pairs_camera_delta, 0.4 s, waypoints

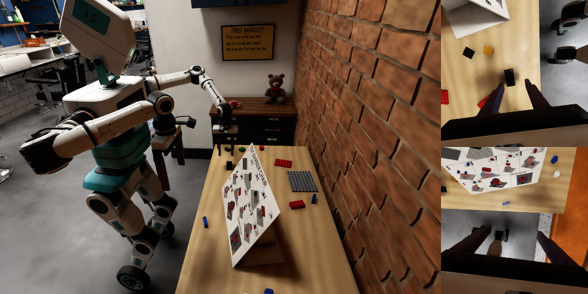R -161 92 815, 5 85 53, -22 52 -82, 128. L 31 35 1313, 3 85 53, -100 -1 8, 58. Base. Camera 819, -5 -85 -53

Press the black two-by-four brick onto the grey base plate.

R: position x=+0 y=+0 z=+0 | L: position x=+14 y=+46 z=+25 rotation rx=-0.1 ry=+0.1 rz=-0.6 | base forward=+0 left=+0 turn_left=+0.0
